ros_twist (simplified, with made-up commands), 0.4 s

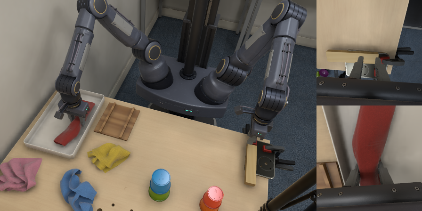R 463 -366 22, 0 0 -100, 4 -100 0, 36. L 360 328 113, 0 0 -100, -100 -3 0, 26. Base. Camera 1049 124 988, -63 -16 -76, -31 95 6

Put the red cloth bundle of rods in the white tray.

right_twist: {linear: {x: 0.000, y: 0.004, z: -0.001}, angular: {x: 0.00, y: 0.00, z: 0.00}}
right_gripper: {position: 0.030}
left_twist: {linear: {x: 0.000, y: 0.000, z: 0.000}, angular: {x: 0.00, y: 0.00, z: 0.00}}
left_gripper: {position: 0.026}
cmd_vel: {linear: {x: 0.000, y: 0.000}, angular: {z: 0.000}}
